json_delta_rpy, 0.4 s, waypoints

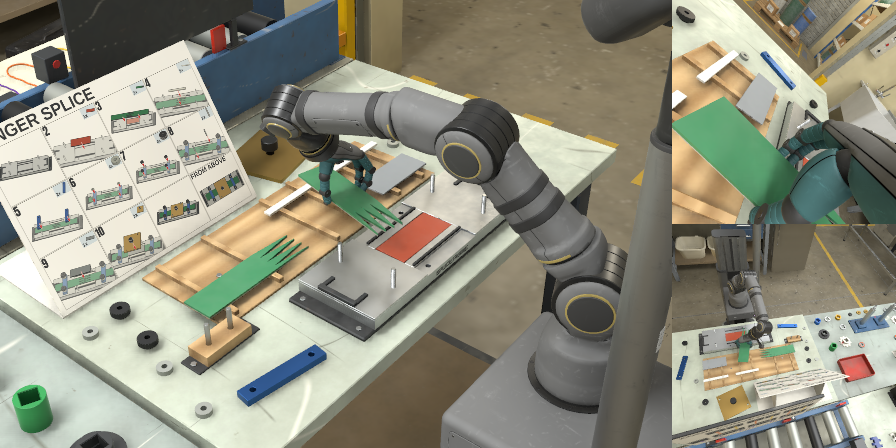R 517 -25 82, -1 1 -100, -26 -96 0, 52, tips 13 6 105, 20 71 106, 5 71 105. Base. Camera -328 978 953, 53 -62 -58, -77 -64 -2

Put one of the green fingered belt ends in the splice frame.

{"arm": {"position": {"x": -60.3, "y": -70.3, "z": 6.7}, "rotation": {"roll": 0.0, "pitch": 1.1, "yaw": -39.8}, "grip": 0.47, "thumb": {"thumb_x": 0.1, "thumb_y": 8.0, "thumb_z": -0.1}, "index": {"index_x": 0.1, "index_y": -3.5, "index_z": 0.0}, "middle": {"middle_x": 0.0, "middle_y": -3.9, "middle_z": -0.6}}, "base": {"forward": 0.0, "left": -0.1, "turn_left": 0.0}}
